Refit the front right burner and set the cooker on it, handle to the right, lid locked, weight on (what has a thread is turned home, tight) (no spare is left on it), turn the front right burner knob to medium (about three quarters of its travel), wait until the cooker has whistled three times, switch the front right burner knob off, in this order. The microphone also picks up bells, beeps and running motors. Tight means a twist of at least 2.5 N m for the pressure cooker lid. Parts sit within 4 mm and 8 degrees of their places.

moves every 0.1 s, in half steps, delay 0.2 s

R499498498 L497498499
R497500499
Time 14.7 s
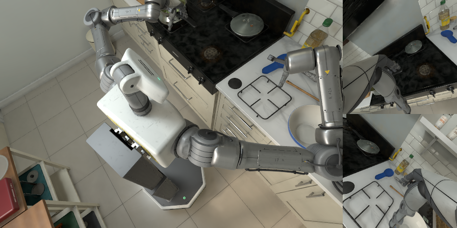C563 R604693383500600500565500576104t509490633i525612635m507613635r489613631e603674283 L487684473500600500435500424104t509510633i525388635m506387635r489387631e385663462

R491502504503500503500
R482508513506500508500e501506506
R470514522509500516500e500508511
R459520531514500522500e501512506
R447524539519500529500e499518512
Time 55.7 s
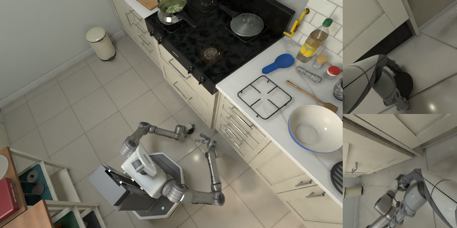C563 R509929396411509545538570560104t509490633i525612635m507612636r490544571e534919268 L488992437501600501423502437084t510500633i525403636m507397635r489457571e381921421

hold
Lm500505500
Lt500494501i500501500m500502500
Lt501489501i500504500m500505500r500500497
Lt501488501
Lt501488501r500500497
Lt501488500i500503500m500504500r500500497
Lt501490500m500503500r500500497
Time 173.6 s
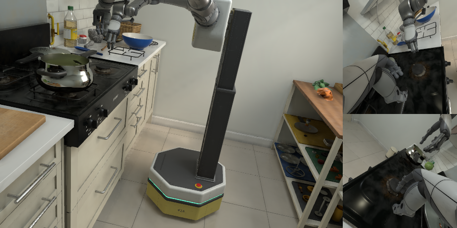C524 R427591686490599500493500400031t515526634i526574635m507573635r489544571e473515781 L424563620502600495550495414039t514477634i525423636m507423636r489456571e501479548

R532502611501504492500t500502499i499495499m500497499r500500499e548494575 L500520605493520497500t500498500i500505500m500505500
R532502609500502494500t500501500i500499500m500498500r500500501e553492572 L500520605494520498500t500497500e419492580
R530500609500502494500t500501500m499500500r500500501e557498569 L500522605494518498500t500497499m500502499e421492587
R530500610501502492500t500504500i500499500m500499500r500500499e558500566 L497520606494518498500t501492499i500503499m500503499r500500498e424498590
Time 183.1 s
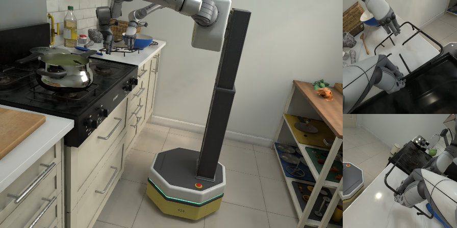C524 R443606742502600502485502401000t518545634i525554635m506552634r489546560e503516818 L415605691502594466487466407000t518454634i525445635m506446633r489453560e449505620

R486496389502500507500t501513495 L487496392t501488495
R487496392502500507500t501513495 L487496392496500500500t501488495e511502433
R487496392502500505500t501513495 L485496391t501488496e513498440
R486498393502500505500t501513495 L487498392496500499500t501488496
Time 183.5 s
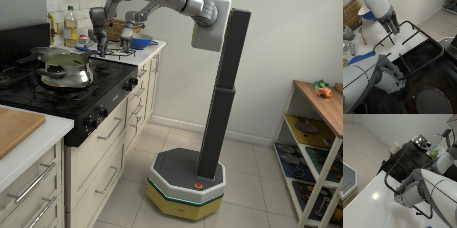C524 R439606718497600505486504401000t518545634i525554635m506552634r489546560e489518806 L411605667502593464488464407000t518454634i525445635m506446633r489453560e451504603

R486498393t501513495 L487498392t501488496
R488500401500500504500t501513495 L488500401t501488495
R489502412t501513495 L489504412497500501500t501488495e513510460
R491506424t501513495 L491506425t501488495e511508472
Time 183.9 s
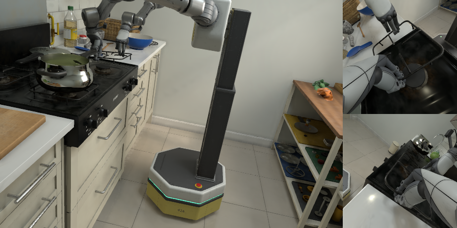C524 R436606695495600506486506401000t518545634i525554635m506552634r489546560e478522790 L408605644502593463487464408000t518454634i525445635m506446633r489453560e456504589

R491508434t501513495 L494508433t501488496e507514477
R494508440499500502500t501513495 L496508438t501488496
R494508444t501513495 L494508444t501488496
R498506461t501513495e484508459 L498504463t501488495
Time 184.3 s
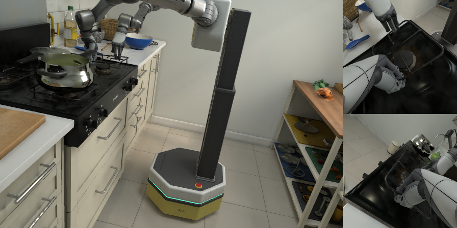C524 R433608678494600507486506401000t518545634i525554635m506552634r489546560e471527778 L405608627502593462488463408000t518454634i525445635m506446633r489453560e459505581

Rt501513495 L501500486t501488495
Rt501513495 Lt501488495
Rt501513495 Lt501488496
Rt501513495 Lt501488496
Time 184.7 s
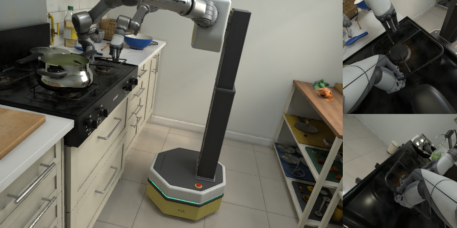C524 R433609674494600507486506401000t518545634i525554635m506552634r489546560e470528773 L405609623502593462487463408000t518454634i525445635m506446633r489453560e461507578

Rt501513495 Lt501488496
Rt501513495 Lt501488495
Rt501513495 Lt501488495
Rt501513495 L503496503t501488495
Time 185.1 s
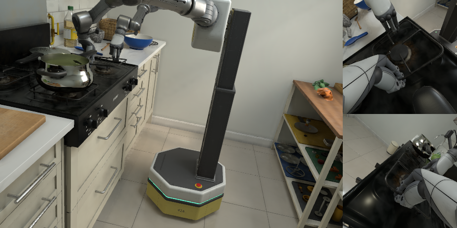C524 R433609675494600506486505401000t518545634i525554635m506552634r489546560e470528773 L405608623502593462487463408000t518454634i525444635m506446633r489453560e460507579

R504500501501500503500t501513495 L502500505t501488496m500503499
R504506501t501513495 L502506505t501488496
R504512501503500503500t501513495 L503510503t501488495
R502514501502500505500t501513495 L503512503t501488495
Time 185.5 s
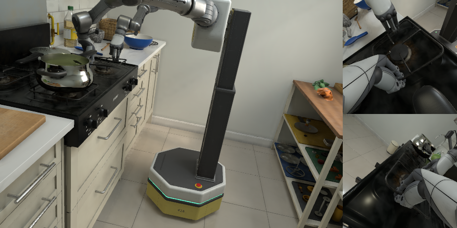C524 R433610675493600507486506401000t518545634i525554635m506552634r489546560e470528773 L405609624502592462487463408000t518454634i525445635m506446634r489453560e460508579

R504514501502500505500t501513495 L503512503t501488495
R503512503t501513495 L505510504t501488495
R503508503501500503500t501513495 L505508504t501488495e493506512
R502508501t501513495 L503508503t501488495
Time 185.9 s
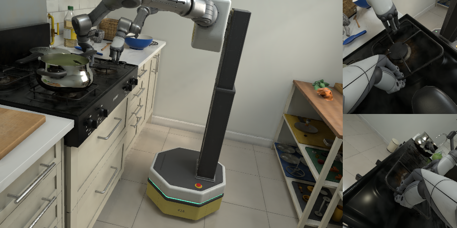C524 R433614675490599509486507401000t518545634i525554635m506552634r489546560e470531773 L405613624502592462487463408000t518454633i525444635m506447634r489453560e460510579

R502504501t501513495 Lt501488496
Rt501513495 L504500501t501488496
Rt501513495 Lt501488496
R504498501t501513495 Lt501488495
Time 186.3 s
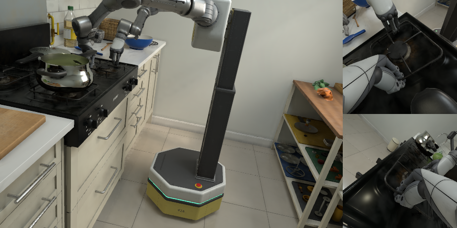C524 R433615675489599509485507401000t518545634i525554635m506552634r489546560e470533773 L405614624502593462487463408000t518454633i525444635m506447633r489453560e459510580

Rt501513495 Lt501488495
Rt501513495 Lt501488495
Rt501513495 Lt501488495
Rt501513495 Lt501488496
Rt501512495 Lt501489497i499506498m500501499r500501501
R504496501t500509497i499496498m500500499r500500501 Lt500497499i500502499m500499500r500502505
Rt499498499i500505500m500508501r500498505 L504494501t499503500i500498500m500496501r500501506
R502496501t498489500i501513501m501516501r500499506 Lt499505500i500497499m500496501r500501506
R502496501t498487501i501514501m500516502r500497508 Lt499507501i500495500m500493502r500501505
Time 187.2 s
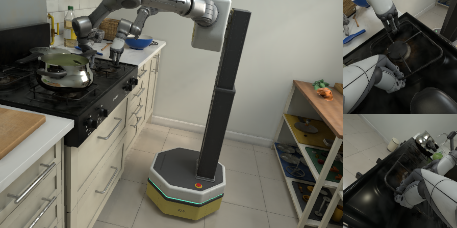C524 R433615675489599509485507401000t518544633i525557635m506557634r489545563e470532773 L405614624502593462487463408000t518455634i526442636m506444634r489455566e459510580

Rt498489501i500510500m500510501r500499506 Lt499507500i500494500m501493501r500502504
R504498501r500499505 Lt499508500i500492500m501491500
R506484500r500500502 L502484507i500494500
R507464498 L502466516t500501500i500499500m500499500r500500501
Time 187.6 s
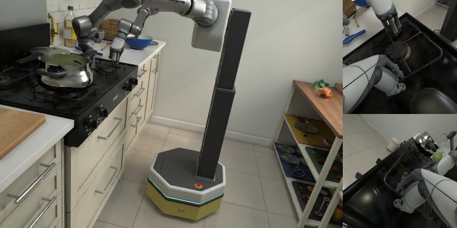C524 R433615675489599509485507401021t516532634i526569635m507570635r489543571e470532773 L405614624502593462487463408011t516463634i526436635m507436635r489456570e459510580

R508448501t499497500i500503500m500503500 L503454519t500502500i500498500m500498500
R507442505t499494500i500507500m500507500 L504452517t499505500i500495500m500495500
R504428512t498491500i500510500m500509500 L503440514i500494500e502470507
R501410520500502500500t498489500i500511500m500510500 L502424512e505462504
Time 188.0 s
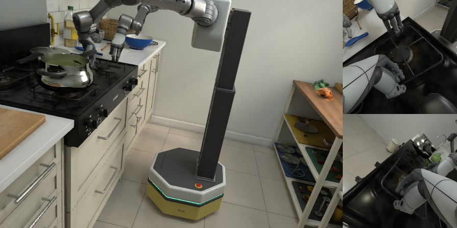C524 R434605675489599509485507401028t515529634i525573635m507573635r489543571e470526774 L405606627502592462487463408019t516467634i526432635m507431635r489456571e460505580

R500412528498512499500m500507500 L501408509e509460499
R496428531496526499500 L502398505503500499500e514462492
R495450528496534499500m500502500 L503406499514502497500e517472483
R493470523496538499500 L500422489526502495500
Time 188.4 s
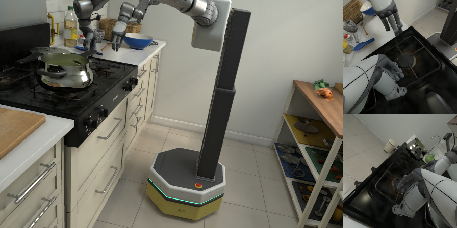C524 R433588680490599508476506403049t513518634i526583635m507583635r489543571e472514781 L404587628501593463487463408026t515470634i526428635m507428635r489456571e463495578

R494482521496538499500 L497448481532504495500
R492484520496538500500 L496470477535504494500
R494482521496538500500 L495482479536504495500
R493482523496538499500 L495482481536504495500
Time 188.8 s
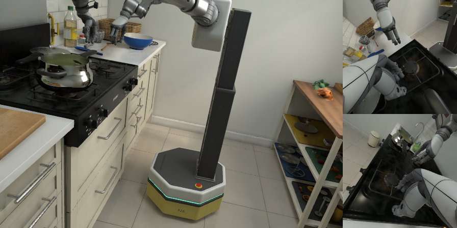C524 R431582684493600507449503414050t513518634i526584635m507584635r489543571e475516786 L404575626504599484484485402026t515470634i526428635m507428635r489456571e468496570

R495482524496538499500 L497482480536504495500
R495482524496538500500 L497482480536502495500
R496482522496538500500e502502507 L497484481536502495500
R496482522496536500500e503498503 L497484481536504497500e493554495
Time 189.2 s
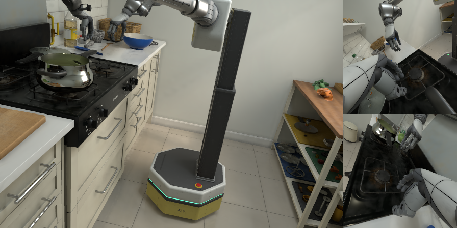C524 R429578690496600505424501435050t513518634i526584635m507584635r489543571e477518789 L402571622507599515481516403026t515470634i526428635m507428635r489456571e470503565

R493482523496536500500 L497486481534504496500e494564498
R493482523496538499500 L498486482535504494500e488568504
R495480524496538499500 L498486484532504495500e486560509
R496482522496538500500 L498492488525502497500e489548513
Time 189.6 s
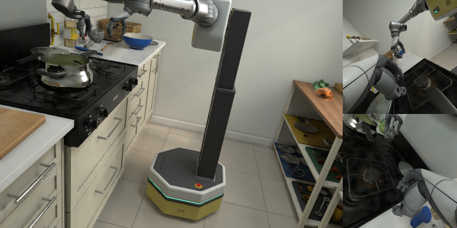C524 R427575694498600503410499456050t513518634i526584635m507584635r489543571e477518790 L401568619510592537479539410026t515470634i526428635m507428635r489456571e470515563

R495482524496538500500 L501496496514502497500e488532515
R495480524496538499500 L504496501
R495482524496538499500
R494482521496538499500 L504498501500500500500
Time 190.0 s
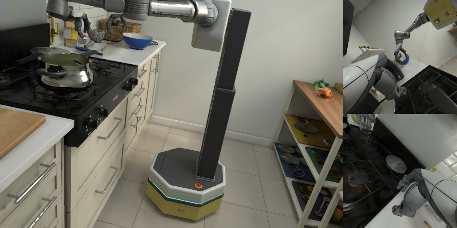C524 R426571698499600499401499483050t513518634i526584635m507584635r489543571e477517790 L401566617512587548478550416026t515470634i526428635m507428635r489456571e470521563

R494482521496538499500
R496482522496536500500 L504498501
R496482520497532501500
R497486518498528499500
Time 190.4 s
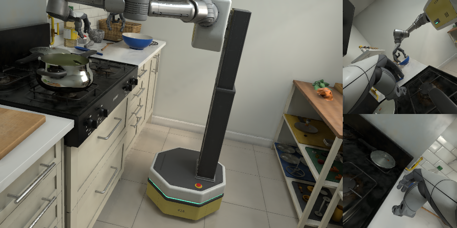C524 R424568702499600496401499512050t513518634i526584635m507584635r489543571e476516788 L401566617513586549479550416026t515470634i526428635m507428635r489456571e470521563

R500490511498516499500e497488492
R502496505500506500500e498490495
Re498498495
R502498501
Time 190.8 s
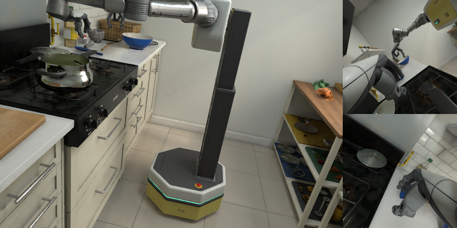C524 R423566705499600495403500525050t513518634i526584635m507584635r489543571e476514787 L401566617513587549479550416026t515470634i526428635m507428635r489456571e470521563

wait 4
L503498503
R504498506 L504498506
L504498506
hold
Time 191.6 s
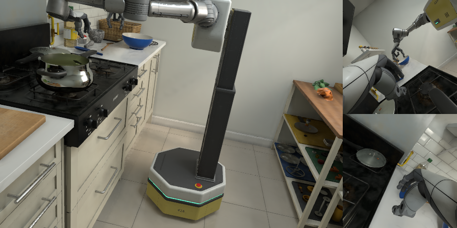C524 R423566705499600495403500525050t513518634i526584635m507584635r489543571e476514787 L401566618513587549479550416026t515470634i526428635m507428635r489456571e470521563

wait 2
Rt500499500i500502500
Rt499493501i500509502m500504501r500499505
Rt497484501i500519502m500514501r499502528
Rt496477499i499520500m500523500r498524552
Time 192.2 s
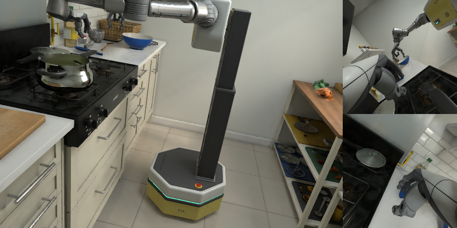C524 R423566705499600495403500525051t513517634i526585636m507584635r489543571e476514788 L401567618513587549479550416026t515470634i526428635m507428635r489456571e470522563

Rt497480498i499517497m500523499r497562551
Rr500561529
Ri500505499r502543506
Ri500502500r502518498
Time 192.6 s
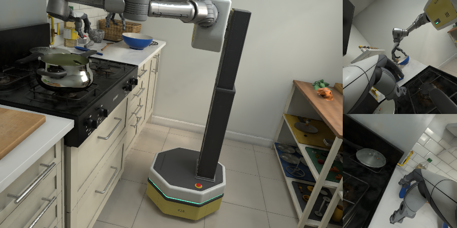C524 R423566705499600495403500525101t509492634i525609636m507609636r487584632e476514788 L401567618513587549479550416026t515470634i526428635m507428635r489456571e470522563

hold
B500502500
B500508501
L504498501 B500516503
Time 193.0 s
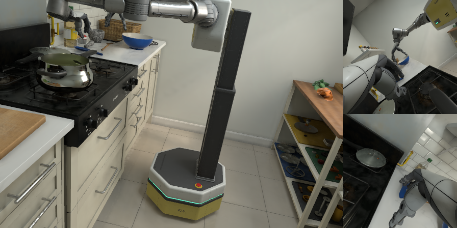C524 R423566705499600495403500525104t509490633i525612635m507612635r489613631e476514787 L401567618513587549479550416026t515470634i526428635m507428635r489456571e470522563

B500525504
B500533505
B501540506
B501547508
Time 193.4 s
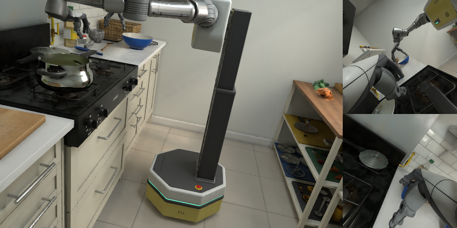C524 R422566697499600494403500524104t509490633i525612635m507612635r489613631e474514776 L400566609512587548479550416026t515470634i526428635m507428635r489456571e470522552

B500553509
B500557509
B500560510
B500562510
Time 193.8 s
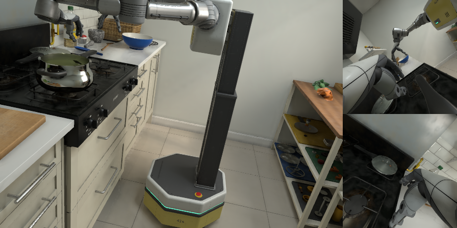C524 R418566671499600495402500522104t509490633i525611635m507612635r489613631e468514751 L399567584511587549481550415026t515470634i526428635m507428635r489456571e470522527

B500563510
B501564510
B501562510
B500560510
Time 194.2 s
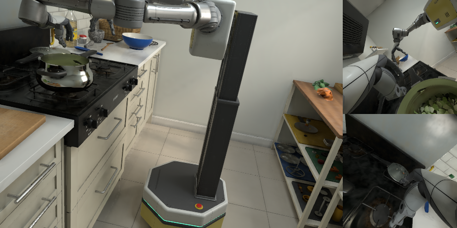C524 R415566639499600495402500519104t509490633i525611635m507612635r489613631e462514721 L399567551509587549484550415026t515470634i526428635m507428635r489456571e471522497

B500556510
B500551509
R504498506 B500545507
B500539506
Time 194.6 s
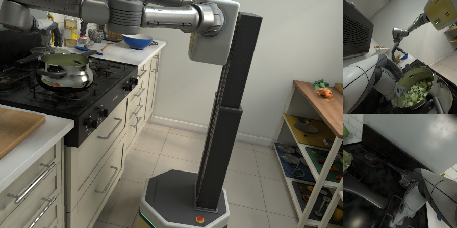C524 R413566609499600495401500516104t509490633i525611635m507612635r489613631e458514693 L399567520508586550486550415026t515470634i526428635m507428635r489456571e473521469

B501532505
B501524504
B500515503
hold
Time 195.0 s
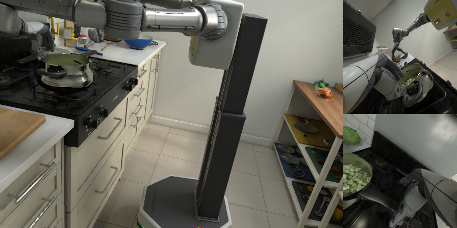C524 R412566590499600495401500514104t509490633i525611635m507612635r489613631e456514678 L399567501507586550488550414026t515470634i526428635m507428635r489456571e474521454

hold
hold
hold
hold
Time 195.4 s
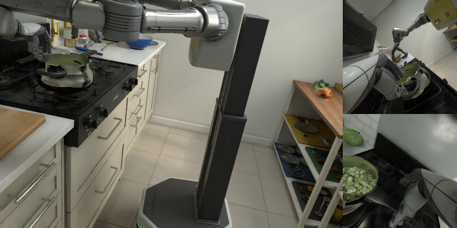C524 R412566588499600495401500514104t509490633i525611635m507612635r489613631e456514676 L400566499507587550488550414026t515470634i526428635m507428635r489456571e475521452

hold
hold
hold
hold
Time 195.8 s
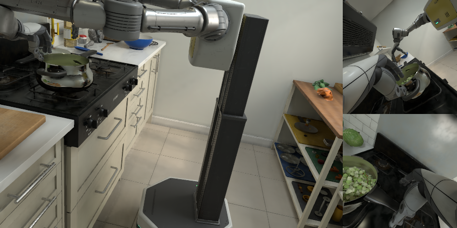C524 R412566587499600495401500514104t509490633i525611635m507612635r489613631e455514675 L400567498507586550488550414026t515470634i526428635m507428635r489456571e475522452

hold
R500514504t500503501i500499500m500499500r500498500 L502516507
R500532506t501507501i500496500m500495500r500494500 L500536511e485540516
R501540509t502510501i500494500m500492500r500491500 L499546514e490552515
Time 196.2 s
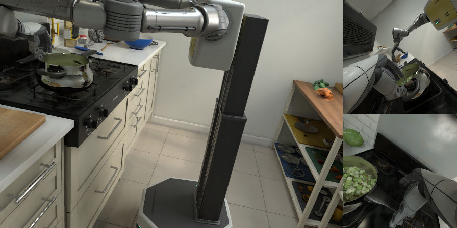C524 R412566588499600495401500514104t509490633i525611635m507612635r489613631e455515676 L400567499507587550488550414026t515470634i526428635m507428635r489456571e474522452

R501538509t502510500i500494499m500490500r500490500 L499544514e487548516
R502538507t501509500m500490500r500490500 L502538518e490546515
R502532505t501509500i500494499m500490500r500490500 L504530517e490538513
R502526505t502509500i500492500m500489500r500490500 L505524515499502502500e492526514
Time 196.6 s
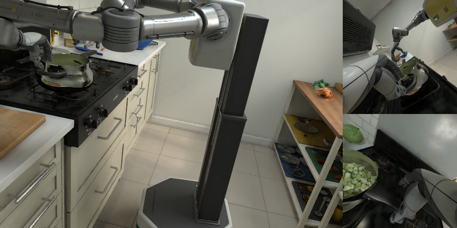C524 R411575589499600495401500514084t511502634i524601636m507602635r489602631e456521677 L399577501507586550488550414026t515470634i526428635m507428635r489456571e474532454

R503522503t502509500i500490500m500489500r500489500 L504518512
R501518503t501509500i500490500m500489500r500489500 L505518515500500500500
R501518503t501508500i500490500m500495500r500495500 L505518515
R503518503t500502500i500496500m500495500r500496500 L505518515
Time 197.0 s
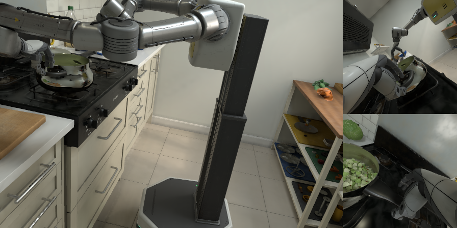C524 R411581590499600495401500514060t512513634i524591636m507589635r489588631e456524677 L399582504507587549487550414026t515470634i526428635m507428635r489456571e473537455

R504518501t500502500i500495500 L505518515
R502518501t500502500i500498500m500498500 L506518513
R501518503t500508498i500495499m500498499 L504516512
R503510503t500500499i500499500m500499500 L503508510
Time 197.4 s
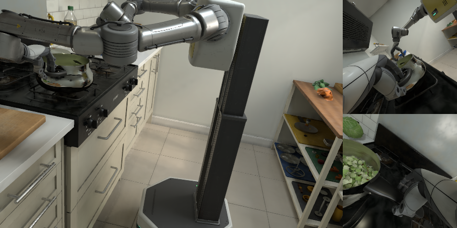C524 R411585590499600495401500514048t513518634i524583636m507582635r489583631e456527677 L400587507507587550488550414026t515470634i526428635m507428635r489456571e473539456

Rt500499500
hold
hold
L504498501
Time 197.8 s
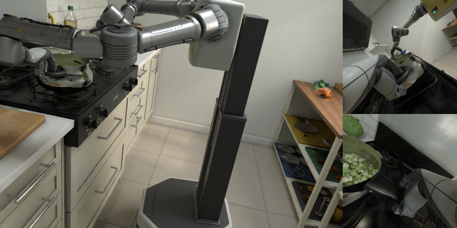C524 R411587590499600495401500514045t514520634i524582636m507581635r489583631e456528677 L400589508507587550488550414026t515470634i526428635m507428635r489456571e473540456

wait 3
Rt500503500i500496500m500496500r500497500 Lt501496500i500503500m500503500
Rt501505500i500495500m500495500r500495500 Lt501495500i500504500m500504500
Ri500494500m500495500 Lt501495500i500504500m500504500
Rt501504500i500494500m500495500r500495500 Lt501496500i500504500m500505500
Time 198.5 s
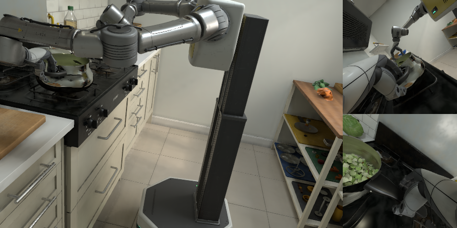C524 R411587590499600495401500514040t514522634i524579636m506578635r489580631e456528677 L400589508507587550488550414021t516467634i526430635m507431635r489456571e473540456

Rt501503500i500494500m500495500r500496500 Lt501497500i500504500m500504500
Rt500499500i500500499m500495500r500496500 Lt500497500i500504500m500505500
Rm500495500r500496500 Lt500497500i500505500m500505500
Rm500495500r500496500 Lt500497500i500505500m500505500
